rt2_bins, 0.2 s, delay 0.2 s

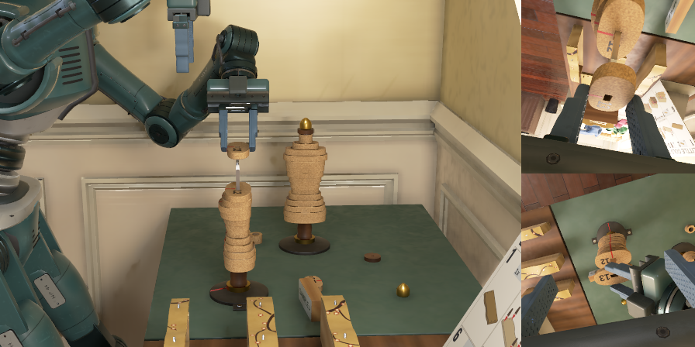R 340 -131 434, 0 0 -100, 3 100 0, 108. L 430 -141 287, -2 -64 -77, 100 -3 0, 38. Base. Camera 416 -1600 644, 4 96 -27, 100 -4 0

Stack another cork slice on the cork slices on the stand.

0 128 128 128 128 128 128 4 128 128 125 128 128 128 174 128 128 128
